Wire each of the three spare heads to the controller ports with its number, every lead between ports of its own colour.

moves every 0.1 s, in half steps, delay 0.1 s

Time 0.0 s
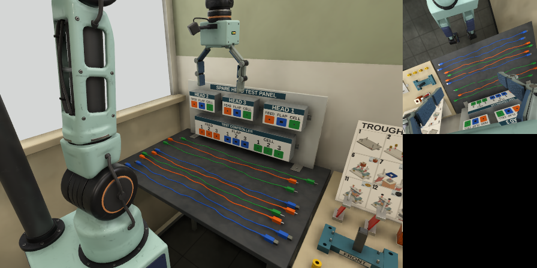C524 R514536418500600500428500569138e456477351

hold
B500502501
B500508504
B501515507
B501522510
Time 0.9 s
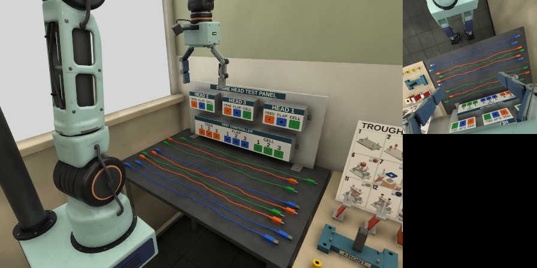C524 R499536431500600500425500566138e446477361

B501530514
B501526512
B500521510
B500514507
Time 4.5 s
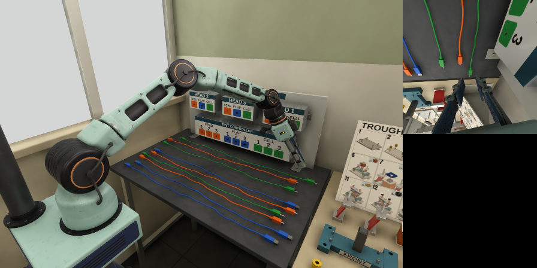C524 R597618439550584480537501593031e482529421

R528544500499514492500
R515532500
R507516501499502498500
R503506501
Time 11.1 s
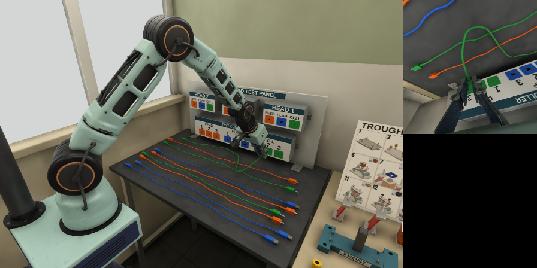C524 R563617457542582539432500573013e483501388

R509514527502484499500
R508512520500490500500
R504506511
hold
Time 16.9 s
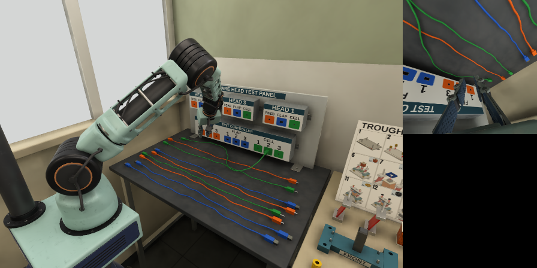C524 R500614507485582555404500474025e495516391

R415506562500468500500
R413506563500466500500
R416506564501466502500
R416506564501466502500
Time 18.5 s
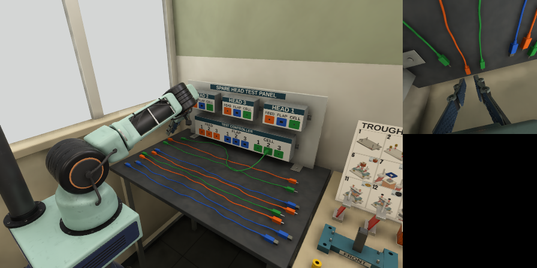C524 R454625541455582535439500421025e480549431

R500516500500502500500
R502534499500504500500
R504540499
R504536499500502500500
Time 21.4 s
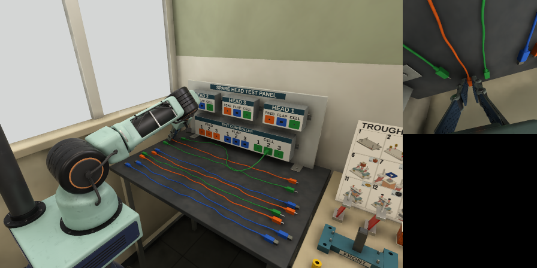C524 R455633541457582538434500425013e482552431

R505438496500532500500
R513440488498536501500
R521446478498536501500
R534462471500534500500
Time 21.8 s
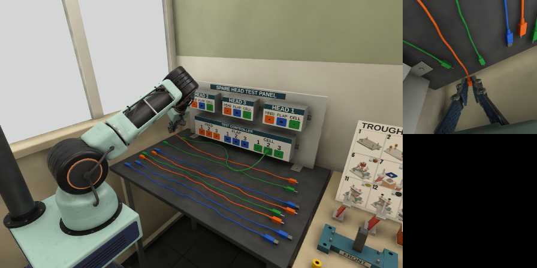C524 R457620539467582547418500443013e482535425

R543478463500534500500
R548490459498536501500
R549496456498536501500
R549500456498536501500
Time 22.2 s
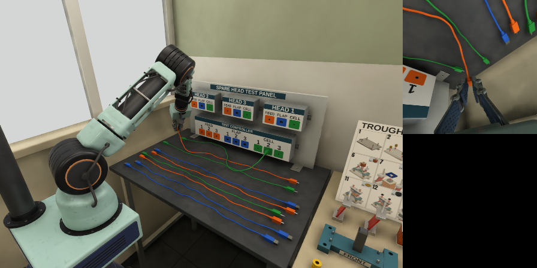C524 R467616531481582555405500468013e481519416

R550500458498536501500
R548500459497534499500
R547500457499536498500
R547500457499536498500
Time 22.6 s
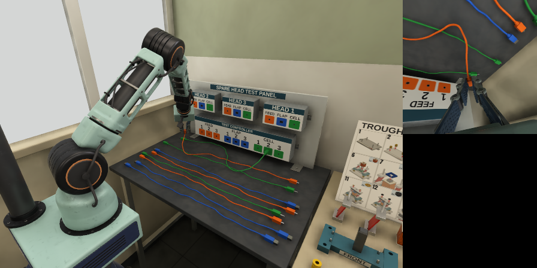C524 R478615522496582557400499495013e475508411

R551500456497536499500
R553500459498536501500
R551502462500536500500
R555506465499538498500
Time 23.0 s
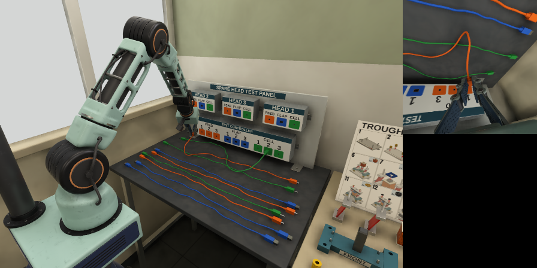C524 R489615512512582556403499523013e464500409

R558510472499538498500
R560514489499536498500
R558522500498534501500
R549524510498530501500
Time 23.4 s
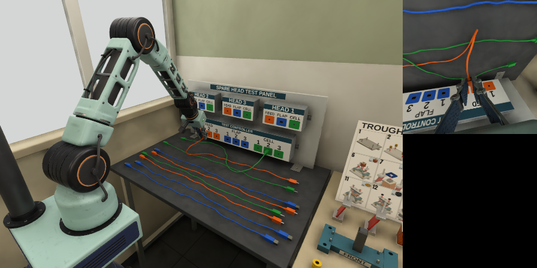C524 R502618507527582551413499548013e454499414

R538522515499526498500
R526516516499518498500
R517510515499510498500
R510506509
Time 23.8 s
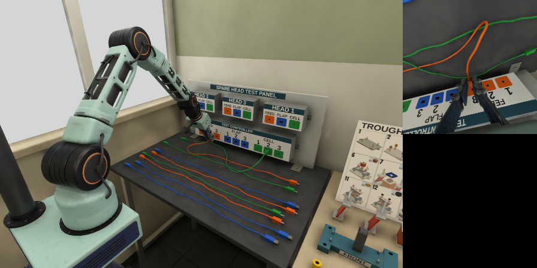C524 R509622510535582545422500562013e449505423

hold
R499500498502500499500
hold
hold
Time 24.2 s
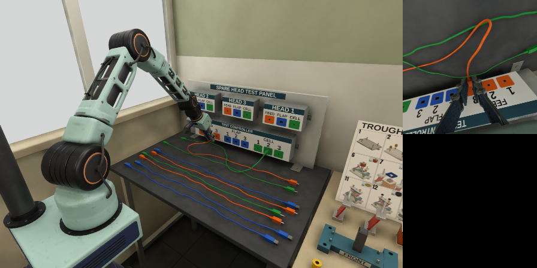C524 R510622511536582545423500563013e448506425

R503496503
R507492506498498501500
R508494510
R510498513
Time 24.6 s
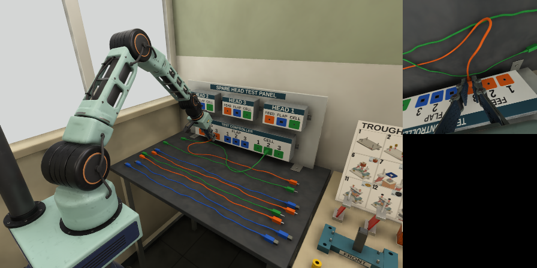C524 R511621512536582544422500563013e449506425

R510502515
R512500513502500499500
R507500506
hold
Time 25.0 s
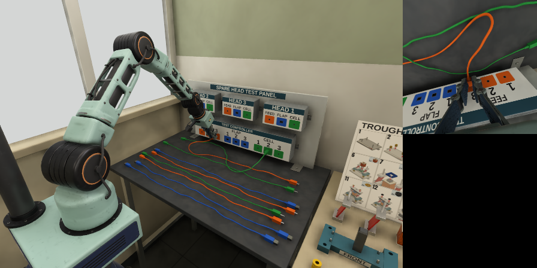C524 R513621514536582545422500562013e451508426

hold
R507502508
R512502514
R516502519
R520502522
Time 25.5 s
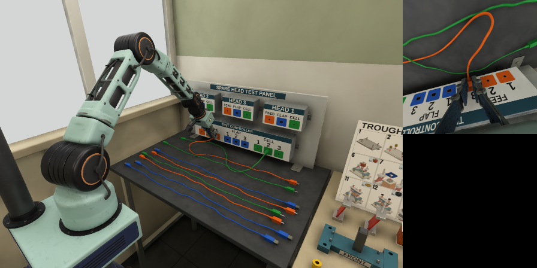C524 R513621515535582544422500562013e452509426

R517502521
hold
R510502509
R502502499
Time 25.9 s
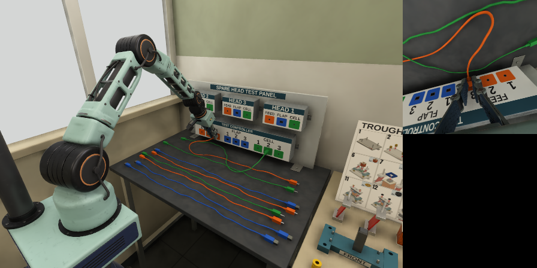C524 R514621516535583543422500563013e452510427

R499502498
hold
hold
hold
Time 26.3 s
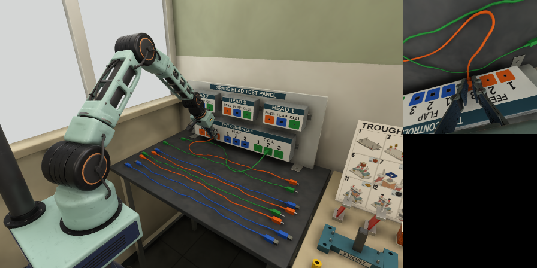C524 R514621516536582545422500562013e452509426

R501500497500500500512
hold
hold
hold
R497498499
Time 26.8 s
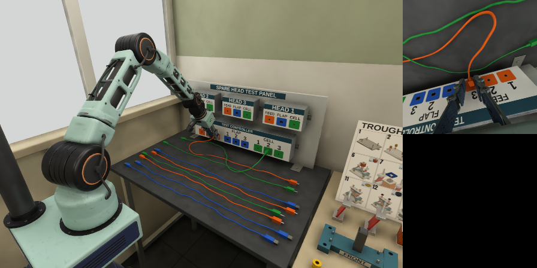C524 R514621515536582545422500563025e452509426

R491484482500506500500
R487468462500514500500
R491456441500526500500
R505454427498534501500
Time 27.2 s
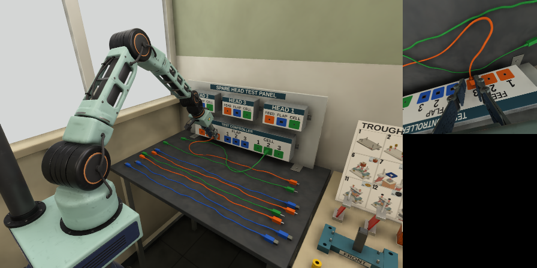C524 R512617511538582543425500566025e447505424

R526464420498536501500
R547480418497538499500
R562492423497538499500e486500502
R566498428498538501500
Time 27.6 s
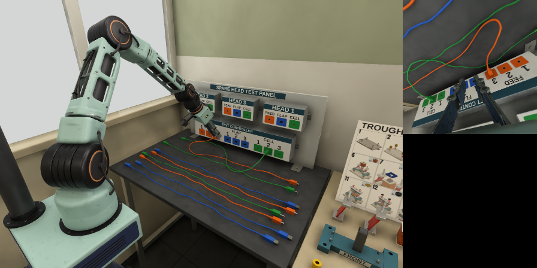C524 R517610494548582532445499584025e436499421

R571500426500538500500
R570502427499538498500
R568502429497538499500
R567500432498536501500
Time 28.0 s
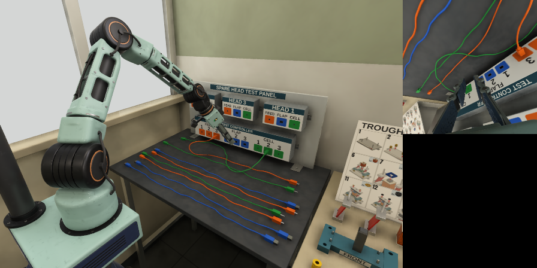C524 R532609478555582517471499596025e437501422

R568500429500536500500
R570500427499538498500
R568500427499538498500
R567502430499536498500
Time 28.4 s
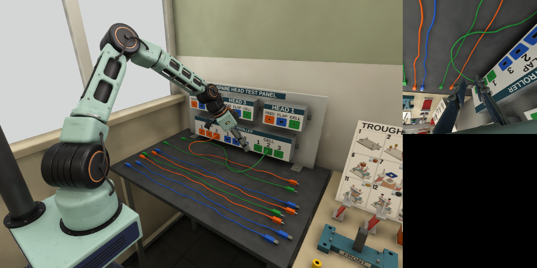C524 R547609462557582501499500600025e441505426

R568504427500536500500
R567508430500536500500
R567514430500536500500
R567520430497536499500
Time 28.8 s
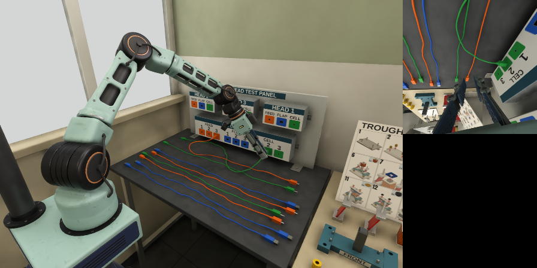C524 R562610446555582485527500596025e450512429

R565528431499538498500
R559536437500536500500
R548540448500530500500
R534542462499524498500
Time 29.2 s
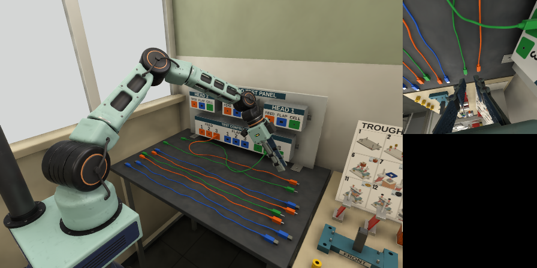C524 R576616431548582470553501585025e464524431

R519536477499516498500
R510528487499508498500
R505516496500504500500
hold
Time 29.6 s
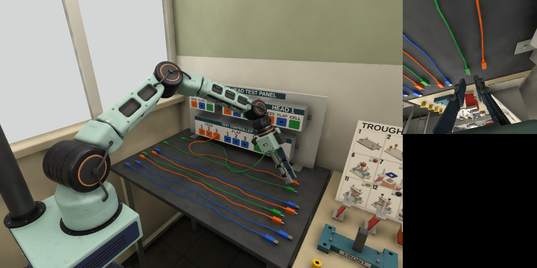C524 R581624425544582463563501577025e471533432

R500500500
hold
R500502500
R500516500502498499500
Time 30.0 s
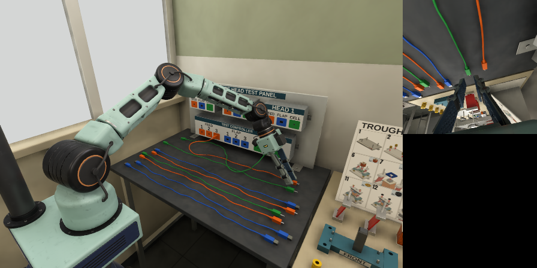C524 R581625425544582463564501577025e471533432

R499532498
R499536498499498498500
R500534500499498498500
R497526499
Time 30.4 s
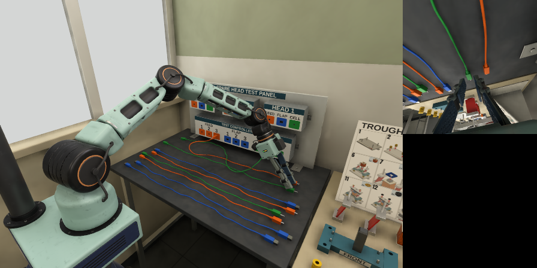C524 R581631425545582464563500578025e472536433

R499518498
hold
hold
R500506500501500502490
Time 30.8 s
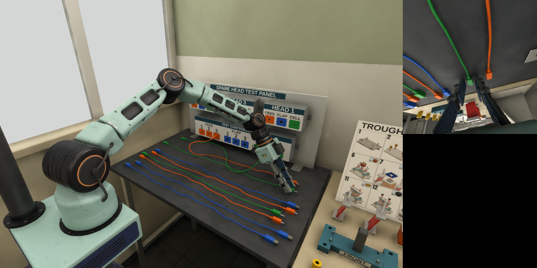C524 R581634425545582464563500578025e472538434

R500506500501500502490
R500506500500500500490
R500506500500500500483
hold
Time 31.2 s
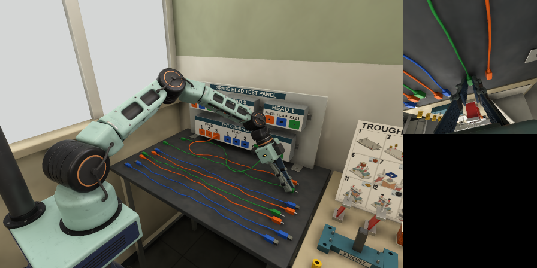C524 R581634425545582464563500578015e472538434

hold
hold
hold
hold
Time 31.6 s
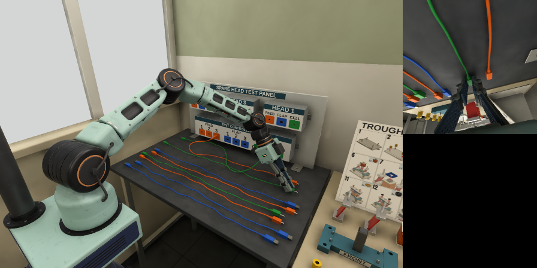C524 R581634425545582464563500578013e472538434

hold
R498490501500492500500
R498476501500484500500
R499462503502476499500
R500460504503468501500
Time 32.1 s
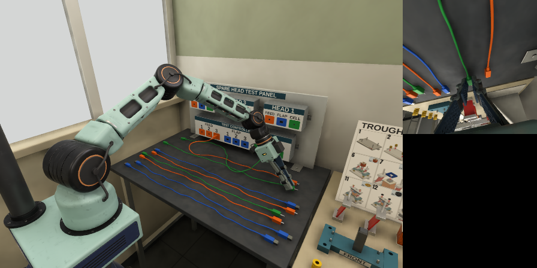C524 R581631425548582468556500583013e471534433

R500462504501464502500
R498462505500464500500
R497462508500464500500
R494464511500464500500
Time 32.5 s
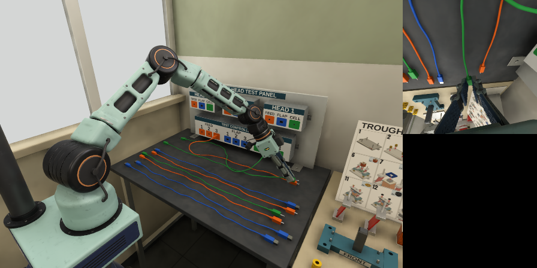C524 R580622426555582482532499595013e468520426

R492468518500464500500
R488474524500464500500
R484482530500464500500
R483488533500464500500
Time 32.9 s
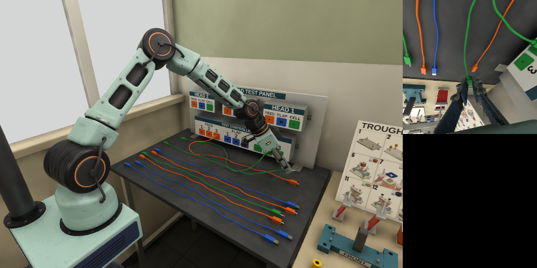C524 R578616430558582498505500600013e468508416

R483492537501464502500
R483496537501464502500
R487500538500464500500
R490502539502464499500
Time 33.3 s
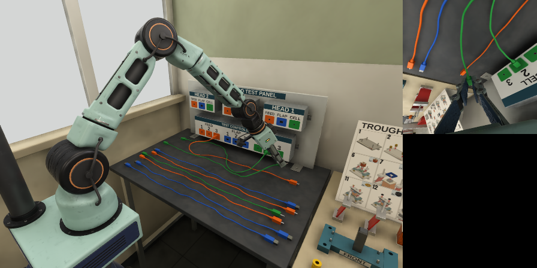C524 R575615438556582513477500597013e471502406

R492504538503462501500
R494506539503462501500
R499508539502464499500
R502512538500464500500
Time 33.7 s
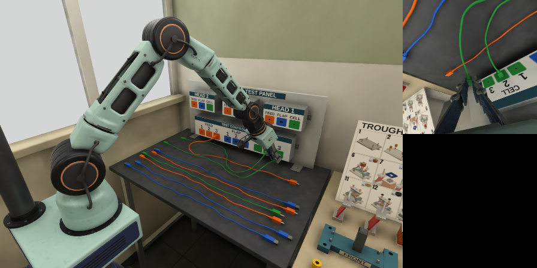C524 R573616447550582528451500587013e479501394

R508516536500462500500
R511514532502464499500
R511512528503470501500
R510510524503476501500
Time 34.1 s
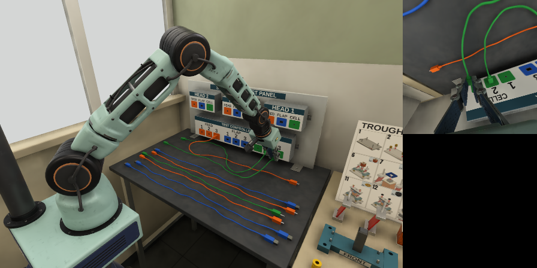C524 R575619454541582541430500571013e491507383

R510510520502484499500
R508510514502490499500
R502506510
hold
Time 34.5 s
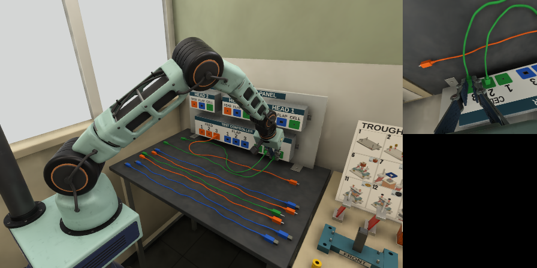C524 R577621458536581546422499563013e498514377

hold
hold
R506502504497500499500
R513502510
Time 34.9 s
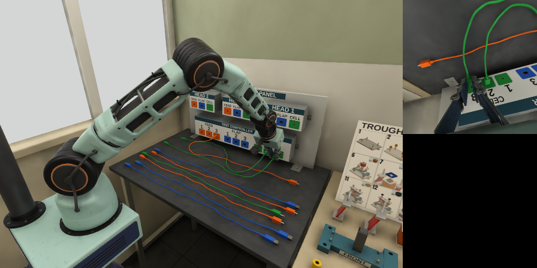C524 R577621458536581546422499563013e498514377

R512502514
R512502513
R515500516
R516500519
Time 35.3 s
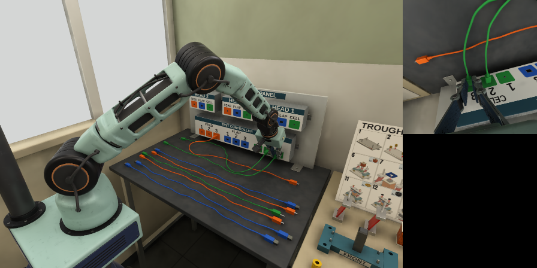C524 R579622461536582545422500563013e499516380

R520502522
R520502522
R521502524
hold
